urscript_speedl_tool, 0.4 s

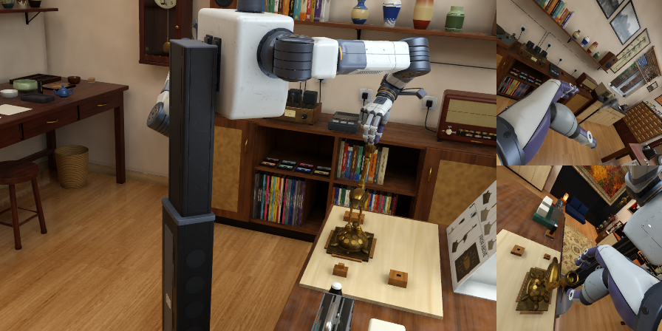R 421 431 1517, -15 97 -18, -57 -23 -79, 51, tips 15 13 124, 24 80 125, 7 80 125, -10 40 66, -21 40 59. L -10 249 1954, 97 14 -19, -20 4 -98, 96, tips 15 12 123, 21 -106 124, 4 -106 125, -13 -107 122, -28 -104 102. Base. Camera 782, 2 34 94, 100 -6 0

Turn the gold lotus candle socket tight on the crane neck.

speedl(in_tool([0.002, -0.001, 0.050, -0.01, 0.00, 0.01]), a=5) # right
rq_move(118) # right
set_thumb([0.000, 0.000, 0.000]) # right
set_index([0.000, 0.000, 0.000]) # right
set_middle([0.000, 0.000, 0.000]) # right
set_ring([0.000, 0.000, 0.000]) # right
set_little([0.000, 0.000, 0.000]) # right
speedl(in_tool([0.000, 0.000, 0.000, 0.00, 0.00, 0.00]), a=5) # left
rq_move(0) # left
set_thumb([0.000, 0.000, 0.000]) # left
set_index([0.000, 0.000, 0.000]) # left
set_middle([0.000, 0.000, 0.000]) # left
set_ring([0.000, 0.000, 0.000]) # left
set_little([0.000, 0.000, 0.000]) # left
set_base([0.000, 0.000, 0.000])
